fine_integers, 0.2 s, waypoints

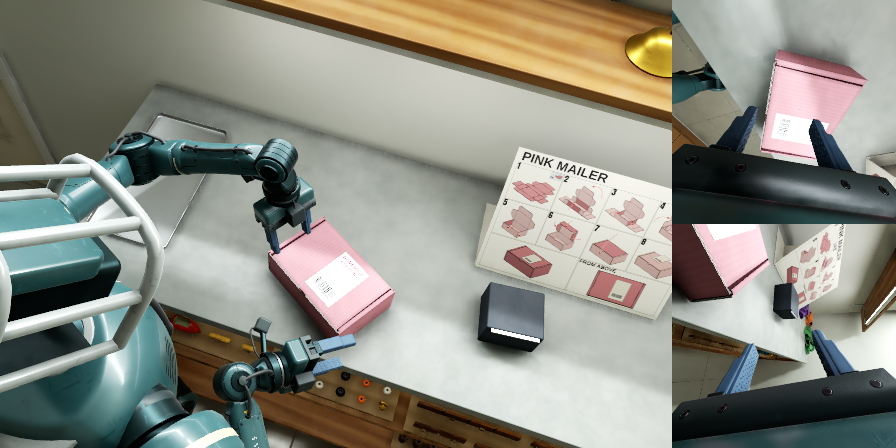R 393 -162 152, 91 -30 -30, 31 -1 95, 70. L 470 79 173, 0 -20 -98, 100 -4 1, 67. Base. Camera 70 -401 1186, 41 37 -84, 75 -66 7
39310,-16227,15163,15312,12103,7969,6960,46967,7937,17336,21549,20730,-1988,6682,0,0,0

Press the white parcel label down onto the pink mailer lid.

39325,-16198,15226,15316,12097,7967,6960,46612,12200,19583,21585,20776,-2084,7032,0,-9,0
